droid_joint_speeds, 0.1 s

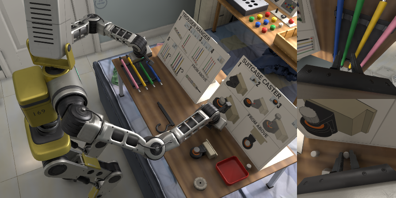R joints 55 28 -42 57 -128 67 -7, 654 -265 318, 44 16 -88, 34 -94 0, 19. L joints 73 40 -81 101 59 -101 150, 478 223 366, 18 31 -93, -98 0 -19, 27. Torso joints 338. Base. Camera 30 -881 1455, 26 60 -76, 91 -40 0

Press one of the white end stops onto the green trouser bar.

[0.04, 0.08, 0.12, 0.26, -0.06, 0.27, 0.13, 1.00, 0.01, 0.00, 0.01, 0.01, 0.01, -0.01, 0.00, 0.76, -0.005, 0.000, 0.000, 0.00]
